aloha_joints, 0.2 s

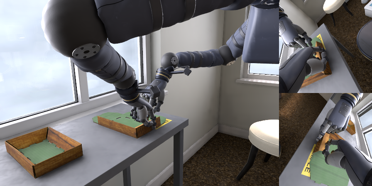R joints 44 31 -69 102 60 -57 -19, 445 -12 816, 3 -4 -100, 19 98 -3, 0, tips 33 78 95, 28 111 121, 5 40 64, -10 37 59, -22 38 55. L joints 68 49 -104 108 78 -36 -34, 420 125 803, 10 9 -99, -1 100 9, 0, tips 33 -78 95, 29 -109 122, 5 -40 64, -10 -37 59, -22 -38 54. Torso joints 724. Camera 18 675 1115, 57 -78 -25, -81 -58 -4
[1.193, 0.858, -1.807, 1.893, 1.365, -0.636, -0.587, 0.00, 0.033, -0.078, 0.095, 0.029, -0.109, 0.122, 0.005, -0.040, 0.064, -0.010, -0.037, 0.059, -0.022, -0.038, 0.054, 0.766, 0.540, -1.207, 1.776, 1.050, -1.002, -0.338, 0.00, 0.033, 0.078, 0.095, 0.028, 0.111, 0.121, 0.005, 0.040, 0.064, -0.010, 0.037, 0.059, -0.022, 0.038, 0.055, 0.724]

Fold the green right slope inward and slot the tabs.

[1.195, 0.854, -1.803, 1.879, 1.393, -0.638, -0.611, 0.00, 0.033, -0.077, 0.094, 0.029, -0.109, 0.122, 0.005, -0.040, 0.064, -0.010, -0.038, 0.058, -0.022, -0.038, 0.055, 0.762, 0.523, -1.222, 1.749, 1.054, -1.018, -0.340, 0.00, 0.033, 0.078, 0.094, 0.029, 0.109, 0.122, 0.005, 0.040, 0.064, -0.010, 0.038, 0.058, -0.022, 0.037, 0.055, 0.724]
